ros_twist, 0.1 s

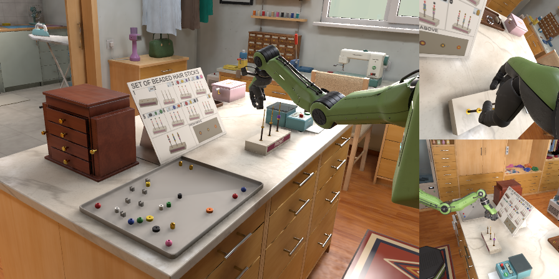R 594 -552 164, -16 0 -99, 59 -80 -10, 15, tips 17 26 106, 17 68 108, 6 44 74, -10 40 66. Base. Camera 172 731 551, 40 -84 -36, -89 -44 4

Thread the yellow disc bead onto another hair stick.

twist: {linear: {x: 0.060, y: 0.223, z: -0.075}, angular: {x: 0.11, y: 0.13, z: 0.48}}
gripper: {position: 0.015}
thumb: {thumb_x: 0.000, thumb_y: 0.000, thumb_z: 0.000}
index: {index_x: 0.000, index_y: 0.000, index_z: 0.000}
middle: {middle_x: 0.000, middle_y: 0.000, middle_z: 0.000}
ring: {ring_x: 0.000, ring_y: 0.000, ring_z: 0.000}
cmd_vel: {linear: {x: 0.000, y: 0.000}, angular: {z: 0.00}}
